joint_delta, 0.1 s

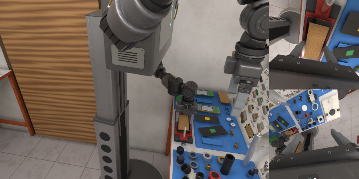R joints 133 34 -123 138 -60 18 -171, 380 -240 481, 0 0 -100, 0 -100 0, 110. L joints -13 13 -42 109 35 -91 107, 256 153 47, 0 0 -100, 99 15 0, 68. Torso joints 929. Base. Camera 267 -738 775, -28 80 -53, 94 34 1

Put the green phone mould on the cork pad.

R500499500501500500501500 L496527502545504470500536 B500500500
